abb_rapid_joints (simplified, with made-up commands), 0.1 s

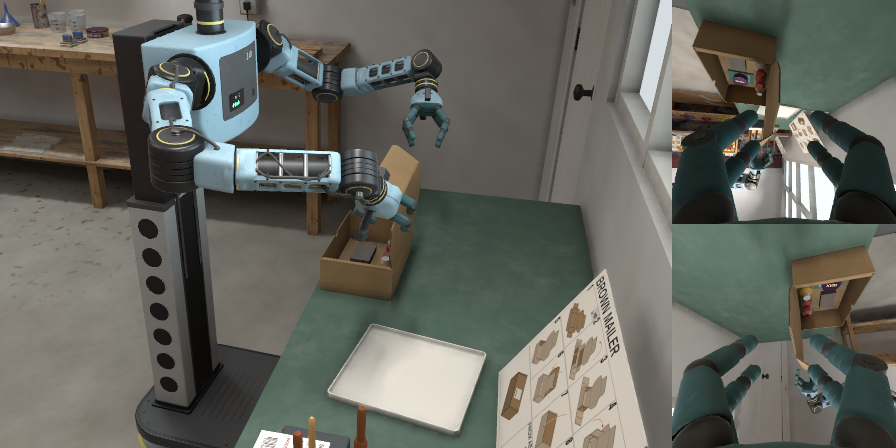R joints 72 64 -77 87 126 -65 -159, 531 -226 1030, 13 72 -68, -98 19 2, 52, tips 18 -34 131, 19 34 131, -19 34 131, -19 -34 131. L joints 32 47 -17 91 94 -87 -148, 523 235 1029, 16 -71 -68, 97 23 -1, 52, tips 19 34 131, 19 -34 131, -19 -34 131, -19 34 131. Torso joints 753. Base. Camera 759 -1394 1619, -25 85 -46, 96 28 1
T_ROB_R: MoveAbsJ [72.2,64.4,-77.0,86.8,126.2,-64.7,-158.7], v10, fine, tool0;
T_ROB_R: g_MoveTo 52.1;
T_ROB_R: Set_thumb [18.3,-34.2,131.1];
T_ROB_R: Set_index [18.6,34.1,130.8];
T_ROB_R: Set_middle [-18.6,34.2,130.8];
T_ROB_R: Set_ring [-18.6,-34.2,131.1];
T_ROB_L: MoveAbsJ [32.2,47.4,-16.5,90.5,94.3,-86.5,-148.0], v10, fine, tool0;
T_ROB_L: g_MoveTo 52.1;
T_ROB_L: Set_thumb [18.7,34.2,131.0];
T_ROB_L: Set_index [18.6,-34.1,131.2];
T_ROB_L: Set_middle [-18.6,-34.0,130.9];
T_ROB_L: Set_ring [-18.6,34.2,131.0];
Set_torso [753.3];
Set_base [0.0,0.0,0.0];

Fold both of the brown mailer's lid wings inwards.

T_ROB_R: MoveAbsJ [71.9,64.3,-77.3,87.5,125.8,-63.6,-158.1], v30, fine, tool0;
T_ROB_R: g_MoveTo 52.4;
T_ROB_R: Set_thumb [18.3,-34.3,131.1];
T_ROB_R: Set_index [18.6,34.4,130.9];
T_ROB_R: Set_middle [-18.6,34.4,130.8];
T_ROB_R: Set_ring [-18.6,-34.4,131.1];
T_ROB_L: MoveAbsJ [32.2,46.8,-17.1,90.4,93.8,-86.1,-148.2], v30, fine, tool0;
T_ROB_L: g_MoveTo 52.5;
T_ROB_L: Set_thumb [18.7,33.8,131.0];
T_ROB_L: Set_index [18.6,-34.4,131.2];
T_ROB_L: Set_middle [-18.6,-34.4,130.9];
T_ROB_L: Set_ring [-18.6,34.5,131.0];
Set_base [0.1,0.2,0.0];
